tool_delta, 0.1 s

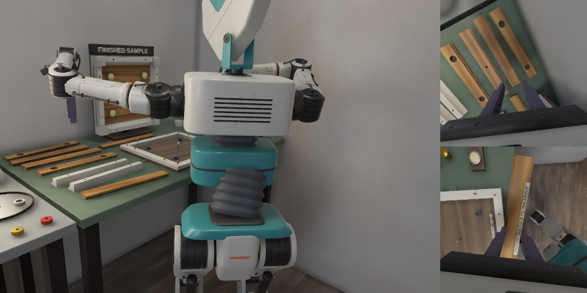R 37 358 1296, 1 100 -1, 64 -1 -77, 41. L -609 323 1315, -6 99 12, -52 -13 84, 49. Base. Camera 476, 2 30 95, 100 -6 0

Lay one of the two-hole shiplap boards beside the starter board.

R459471505501501490491 L541512507497503483500 B500500500
